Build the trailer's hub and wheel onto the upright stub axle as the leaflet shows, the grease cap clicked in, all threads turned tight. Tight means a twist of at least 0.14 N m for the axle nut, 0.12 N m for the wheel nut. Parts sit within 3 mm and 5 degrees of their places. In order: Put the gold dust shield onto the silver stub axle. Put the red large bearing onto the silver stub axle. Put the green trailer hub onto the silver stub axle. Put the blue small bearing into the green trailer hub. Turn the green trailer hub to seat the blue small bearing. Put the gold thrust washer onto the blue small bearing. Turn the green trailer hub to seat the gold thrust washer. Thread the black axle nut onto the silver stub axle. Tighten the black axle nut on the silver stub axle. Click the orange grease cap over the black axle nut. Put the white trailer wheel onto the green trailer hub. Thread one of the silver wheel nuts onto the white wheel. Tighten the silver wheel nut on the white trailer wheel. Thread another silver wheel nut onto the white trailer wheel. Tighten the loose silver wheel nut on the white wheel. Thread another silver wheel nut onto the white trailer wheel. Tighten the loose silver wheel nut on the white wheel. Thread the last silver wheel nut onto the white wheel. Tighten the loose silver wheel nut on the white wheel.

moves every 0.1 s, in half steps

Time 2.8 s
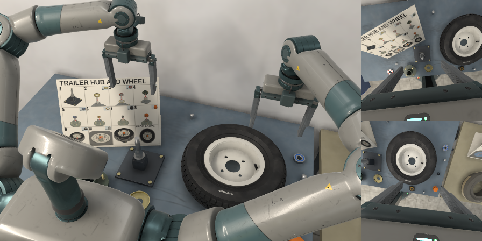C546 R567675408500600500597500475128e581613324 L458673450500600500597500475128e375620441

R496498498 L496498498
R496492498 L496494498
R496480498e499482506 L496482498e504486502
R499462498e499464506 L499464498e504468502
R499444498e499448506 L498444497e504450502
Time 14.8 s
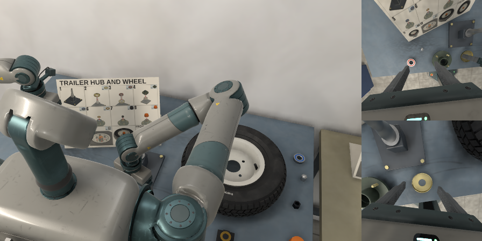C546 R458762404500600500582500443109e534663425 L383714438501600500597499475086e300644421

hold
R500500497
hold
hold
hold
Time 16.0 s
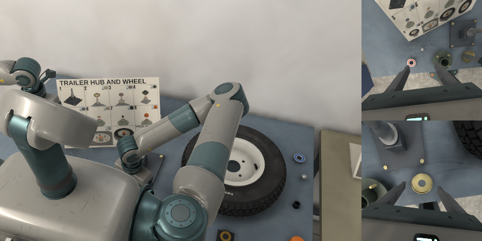C546 R458763404500600500582500443109e534664424 L383715438500600500597500476083e300644421

hold
hold
R500518497
R499538498
R500556497
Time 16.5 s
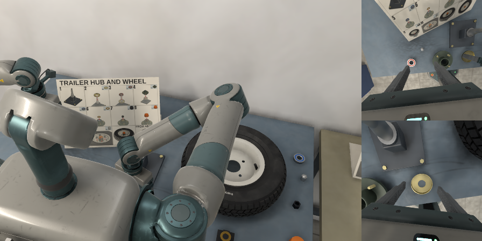C546 R458764404500600500582500443109e534666424 L383715438500600500597500475083e300644421

R499560498
R500550497
R500536497
R502520499 L502498496
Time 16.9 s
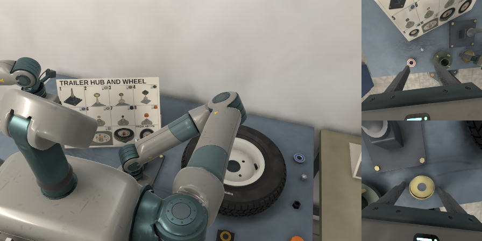C546 R458773404500600500582500443109e533673424 L383715438500600500597500476083e300644421

hold
hold
hold
hold
R502502496500500500460e497494502
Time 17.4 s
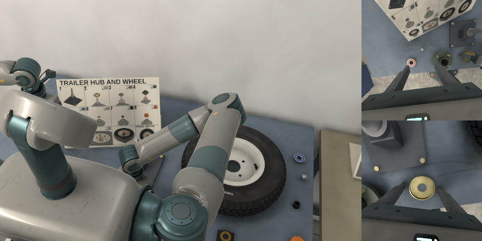C546 R458774404500600500582500443109e533673424 L383715438500600500597500476083e300644421

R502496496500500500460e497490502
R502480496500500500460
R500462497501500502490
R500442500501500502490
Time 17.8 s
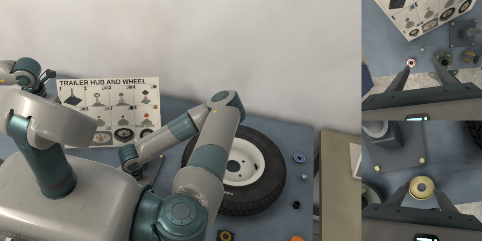C546 R458772404500600500582500443084e533671424 L383715438500600500597500475083e300644421

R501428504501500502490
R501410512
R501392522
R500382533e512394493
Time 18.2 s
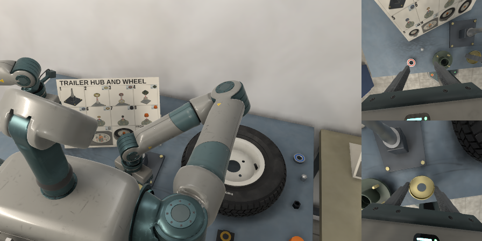C546 R458759406500600500582501443084e535660424 L383715438500600500597500475083e300644421

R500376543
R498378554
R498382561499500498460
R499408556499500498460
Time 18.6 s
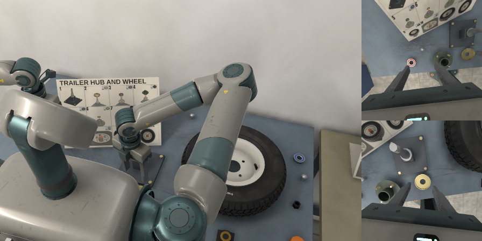C546 R458739414500600500582500443066e537643422 L383715438500600500597500476083e300644421

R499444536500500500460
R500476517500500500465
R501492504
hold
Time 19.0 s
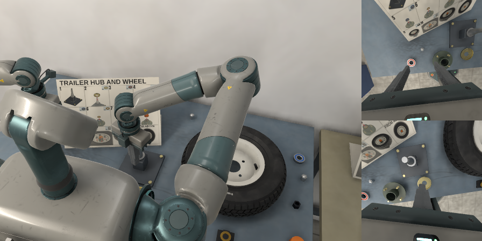C546 R458732419500600500582500443000e538638421 L383715438500600500597500476083e300644421

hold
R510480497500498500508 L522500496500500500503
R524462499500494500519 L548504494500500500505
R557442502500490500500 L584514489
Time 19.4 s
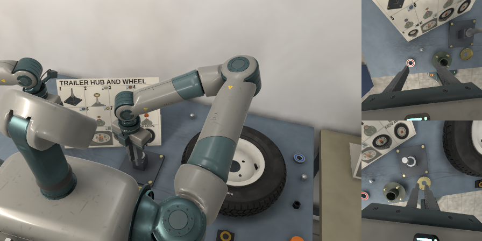C546 R458731419500600500583500444018e539637420 L384715438500600500597500476088e302643424

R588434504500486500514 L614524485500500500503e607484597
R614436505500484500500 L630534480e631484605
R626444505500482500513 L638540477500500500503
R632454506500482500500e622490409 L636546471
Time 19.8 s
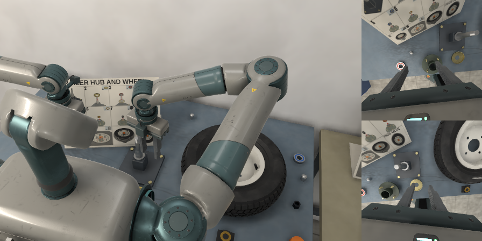C546 R474720420500600500587500451046e556632409 L404720436499600500597501476094e321640440

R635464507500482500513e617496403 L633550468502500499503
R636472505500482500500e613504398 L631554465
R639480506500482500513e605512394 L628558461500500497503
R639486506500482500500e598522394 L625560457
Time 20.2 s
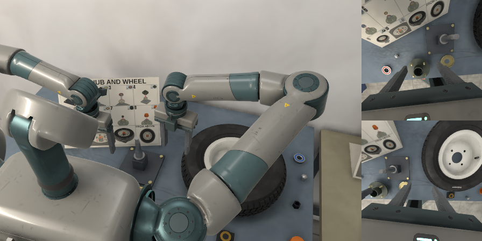C546 R494715422499600500591501460071e575632393 L423728431499600501597501476100e347643454

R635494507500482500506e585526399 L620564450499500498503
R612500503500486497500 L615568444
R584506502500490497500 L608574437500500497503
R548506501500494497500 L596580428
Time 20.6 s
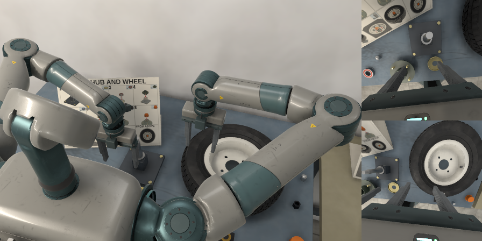C546 R516714423499600500595501469078e587635378 L445740422499600500597501476106e373651460

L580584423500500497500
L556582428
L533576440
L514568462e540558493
